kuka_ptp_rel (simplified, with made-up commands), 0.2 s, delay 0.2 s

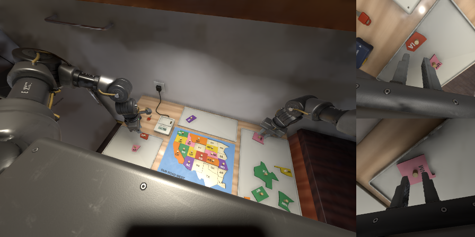R joints 81 37 -117 66 -57 6 -31, 576 -401 56, 0 0 -100, -45 -90 0, 24. L joints 86 50 -118 123 -65 -18 -87, 380 329 114, 0 0 -100, -92 -40 0, 24. Torso joints 806. Base. Camera 118 19 729, 53 15 -83, 27 -96 0

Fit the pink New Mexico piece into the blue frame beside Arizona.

R: PTP_REL {A1 -1.24, A2 -0.74, A3 -0.07, A4 -1.51, A5 0.90, A6 0.08, A7 -0.41}
L: PTP_REL {A1 -0.01, A2 0.01, A3 0.00, A4 -0.06, A5 0.03, A6 0.03, A7 -0.07}
